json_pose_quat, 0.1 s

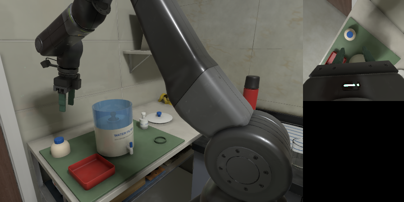R 673 176 218, 18 13 -97, 78 -62 6, 56. Camera -67 288 439, 78 -54 -30, -57 -82 -1
{"arm": {"position": [0.673, 0.176, 0.218], "rotation": [0.020, -0.892, -0.437, -0.112], "gripper": 0.056}}

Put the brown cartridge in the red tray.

{"arm": {"position": [0.651, 0.139, 0.237], "rotation": [0.026, -0.916, -0.371, -0.150]}}
